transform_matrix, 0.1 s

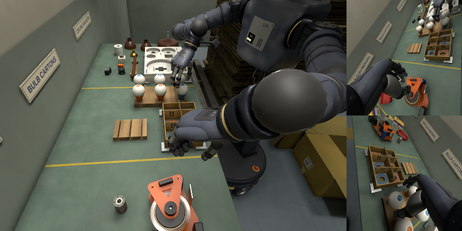R 466 2 131, 0 0 -100, 87 50 0, 76, tips 15 1 125, 24 92 126, 6 93 125, -10 40 67, -21 39 59. L 629 449 252, 0 0 -100, -50 86 0, 27, tips 15 -26 124, 21 -68 125, 4 -68 125, -13 -68 122, -27 -71 109. Camera 774 657 574, -28 -68 -67, -94 35 4
right matrix: -0.497 0.868 0.003 0.466 0.868 0.497 -0.002 0.002 -0.004 0.002 -1.000 0.131; gripper: 0.076; thumb: 0.015 0.001 0.125; index: 0.024 0.092 0.126; middle: 0.006 0.093 0.125; ring: -0.010 0.040 0.067; little: -0.021 0.039 0.059
left matrix: -0.864 -0.503 -0.001 0.629 -0.503 0.864 -0.003 0.449 0.002 -0.002 -1.000 0.252; gripper: 0.027; thumb: 0.015 -0.026 0.124; index: 0.021 -0.068 0.125; middle: 0.004 -0.068 0.125; ring: -0.013 -0.068 0.122; little: -0.027 -0.071 0.109

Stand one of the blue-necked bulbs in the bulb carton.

right matrix: -0.504 0.864 0.002 0.467 0.864 0.504 -0.003 0.002 -0.004 0.000 -1.000 0.114; gripper: 0.069; thumb: 0.015 0.004 0.125; index: 0.024 0.089 0.126; middle: 0.006 0.087 0.125
left matrix: -0.865 -0.502 0.000 0.629 -0.502 0.865 -0.002 0.448 0.001 -0.002 -1.000 0.252; gripper: 0.026
